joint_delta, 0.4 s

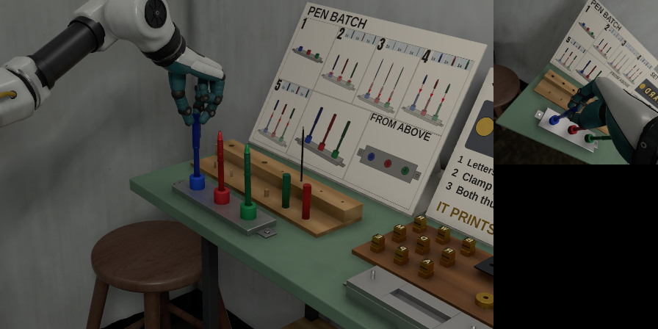R joints 6 18 102 7 -70 22, 488 -342 145, 6 4 -100, 96 -28 4, 5, tips 15 36 125, 24 55 126, 6 57 125, -10 41 61, -21 40 56. Torso joints 436. Base. Camera -444 -1088 579, 75 52 -40, 57 -82 0

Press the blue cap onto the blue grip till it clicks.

R499500498500503500501t500499500i500501500m500501500r500500500l500500500 B500500500
